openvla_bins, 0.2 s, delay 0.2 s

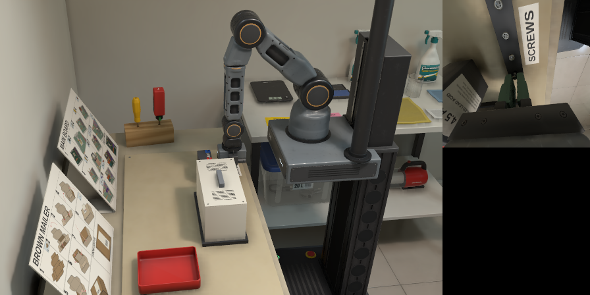R 34 86 1922, -2 85 52, 99 -5 13, 8. Base. Camera 1920, 2 -85 -52

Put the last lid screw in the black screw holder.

128 130 129 128 128 128 0 128 128 128
